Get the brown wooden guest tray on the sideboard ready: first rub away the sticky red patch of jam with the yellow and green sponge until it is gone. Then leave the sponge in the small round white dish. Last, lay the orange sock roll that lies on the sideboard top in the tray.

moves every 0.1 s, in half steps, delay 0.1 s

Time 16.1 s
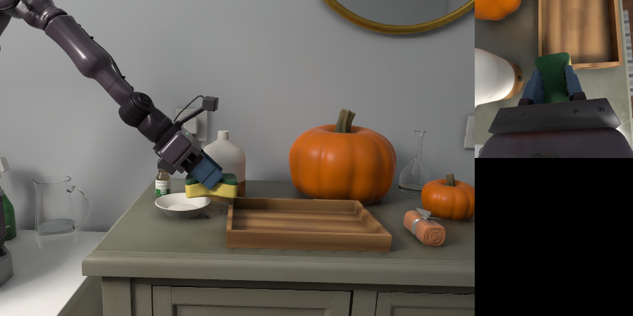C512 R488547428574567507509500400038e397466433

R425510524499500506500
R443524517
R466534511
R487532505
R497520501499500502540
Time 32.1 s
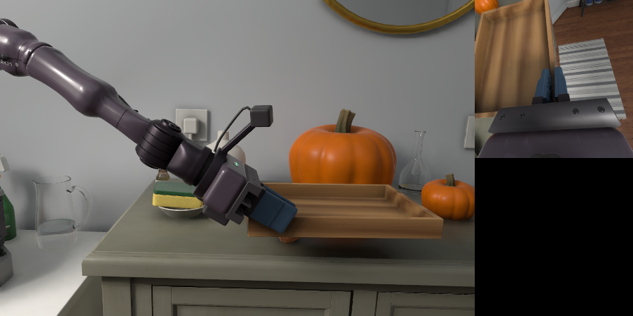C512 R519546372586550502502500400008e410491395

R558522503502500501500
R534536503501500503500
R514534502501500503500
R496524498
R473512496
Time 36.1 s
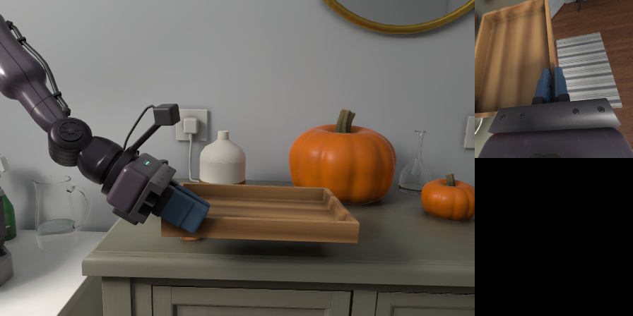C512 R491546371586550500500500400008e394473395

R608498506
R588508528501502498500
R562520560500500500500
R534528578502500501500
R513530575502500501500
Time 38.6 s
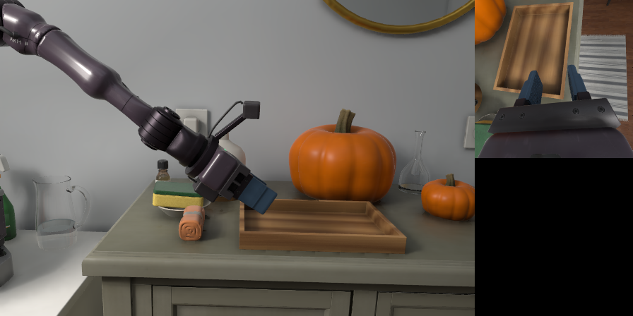C512 R510546397578559522527500404054e408482404

R464500525494444513500
R462500524491444514500
R462498524490444511500
R462498524490446511500
R463498522490446511500
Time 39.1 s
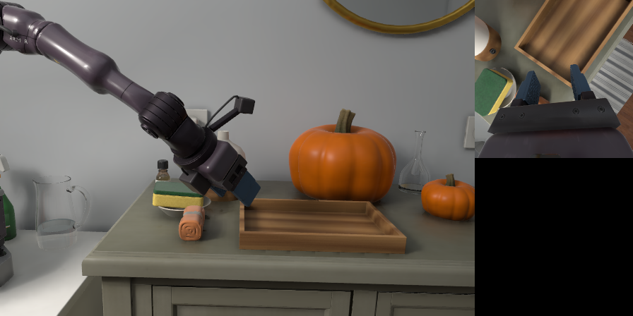C512 R500546404552569551570499429054e409483403

R463498522489444508500
R464498521488444506500
R464498521488446506500
R465496519488448506500
R466500515488452503500
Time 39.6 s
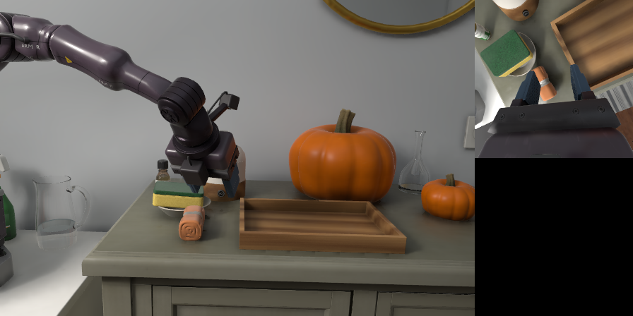C512 R490545409518578560596500472054e412487404

R472512513490460502500
R480524510493470501500
R490530506496484500500
R496528503
hold
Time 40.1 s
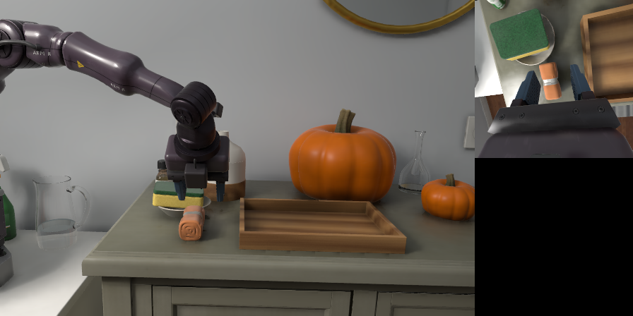C512 R484550412501582557600500499054e415490406

R500506500500500500500
hold
hold
R487508498500494500500
R478520496500490500500
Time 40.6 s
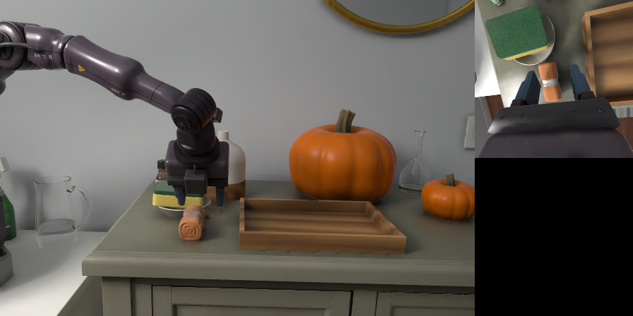C512 R484552412501582557600500499054e415490406

R482536496500492500500
R492548498
R496542498
R498526499500500500467
R500514500
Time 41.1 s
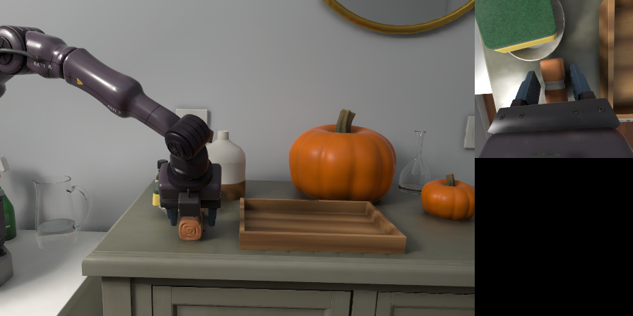C512 R481561411498582557600500504053e416492404

hold
hold
R500502500
R500502500500500500496
hold
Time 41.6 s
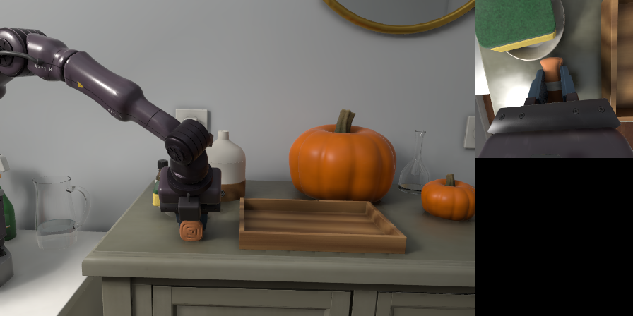C512 R481562411498582557600500504023e416493404

R500498500
R500480500500502500500
R503458499500506500500
R513440502500516500500
R525434503500526500500
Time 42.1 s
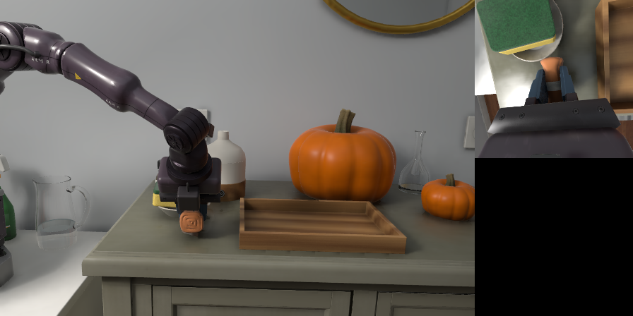C512 R481556411500582557600500501023e415491405

R543456507500542500500
R560484508500554500500
R569500508500560500500
R570502506500562500500
R570504506501562498500
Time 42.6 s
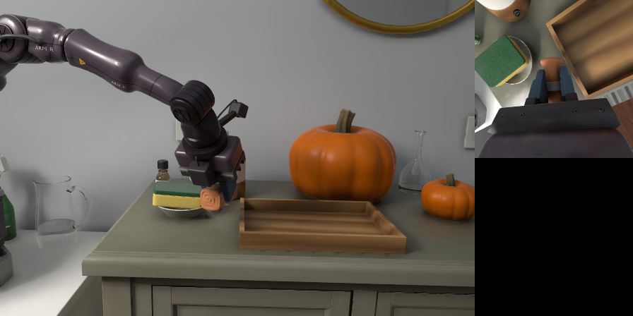C512 R495549413524582552591500458023e414488408

R570504506501562498500
R568504506500564500500
R568502506500564500500
R568504506498562499500
R567506503498562499500
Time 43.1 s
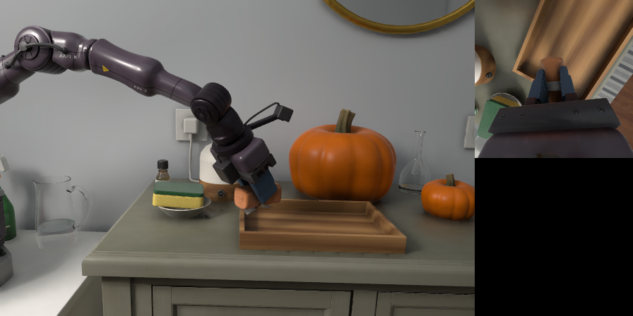C512 R513550414548582531553501416023e418491416

R561510502498558499500
R554518503500550500500
R536536504501534498500
R519552502499518497500
R507546499498506499500
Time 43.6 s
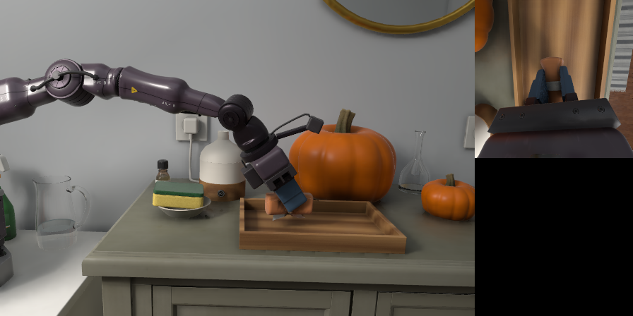C512 R526555415557582509514501401023e425504425

R503530499
hold
R500504500
hold
hold
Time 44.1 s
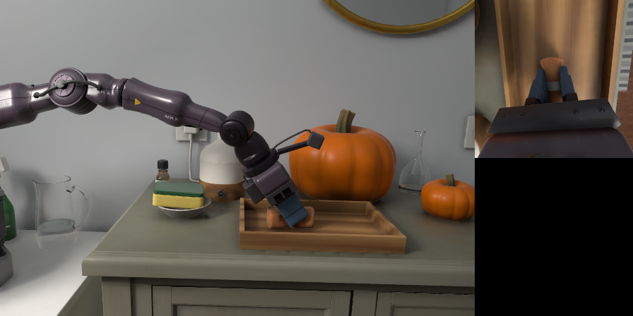C512 R527561415557582507513500401023e426508425

R498502499500500500537
R498496499
R496480500
R493460501
R481440498
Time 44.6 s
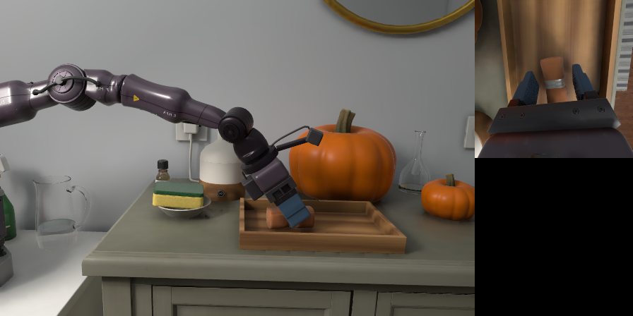C512 R526558415557582508513500401060e426506426

R469424494500500500534
R451416492
R435418492
R433428493
R437438492
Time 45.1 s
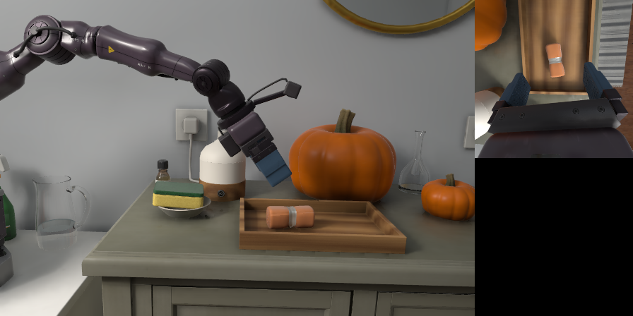C512 R514538413557582508513500401094e417486428

R450452494
R464466496
R481482498
hold
hold
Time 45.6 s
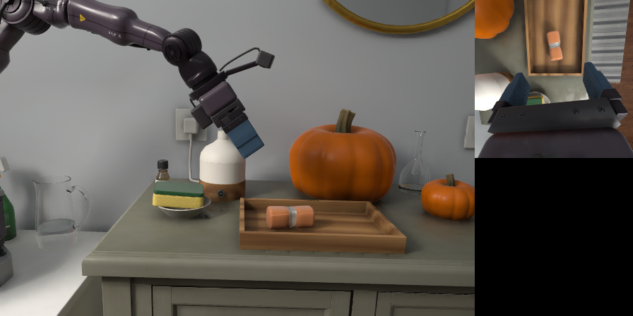C512 R504528412557582508513500401094e406473429

hold
hold
hold
hold
hold
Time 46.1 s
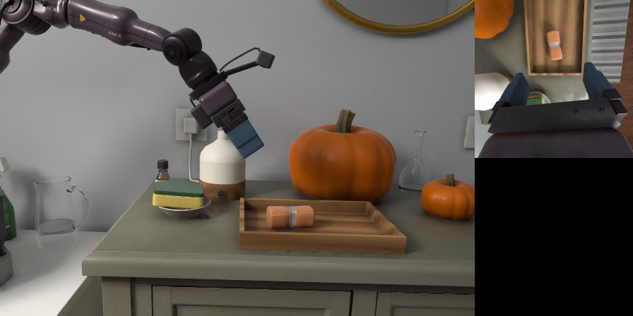C512 R504528412557582508513500401094e406473429

hold
hold
hold
hold
hold
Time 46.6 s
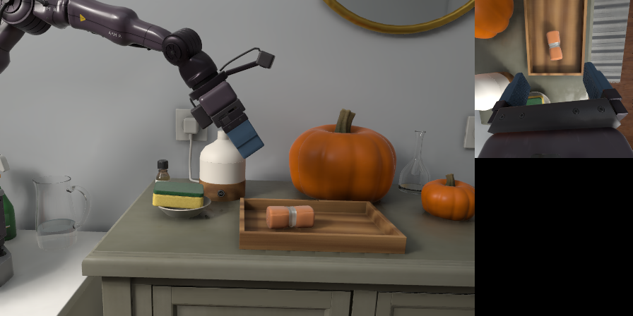C512 R504528412557582508513500401094e406473429

hold
hold
hold
hold
hold
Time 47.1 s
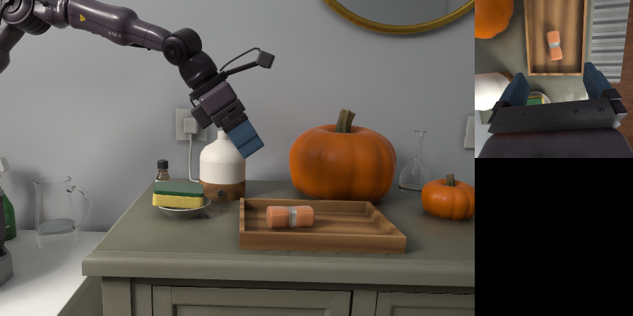C512 R504528412557582508513500401094e406473429

done
